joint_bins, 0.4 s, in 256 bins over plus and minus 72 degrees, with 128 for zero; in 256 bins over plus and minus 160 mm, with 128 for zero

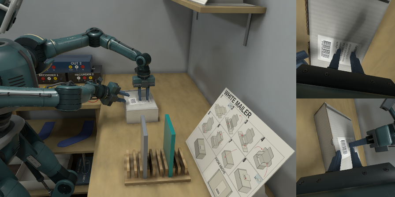R joints 84 -15 -109 81 -163 51 16, 459 280 112, 65 60 -46, 49 12 86, 26. L joints 102 45 -118 74 104 -73 -50, 550 328 92, 1 -1 -100, 96 26 1, 28. Torso joints 386. Base. Camera 655 -840 664, -6 90 -44, 100 8 2

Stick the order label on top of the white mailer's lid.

143 151 132 152 156 123 119 140 133 130 125 133 129 128 130 65 127 128 128 128
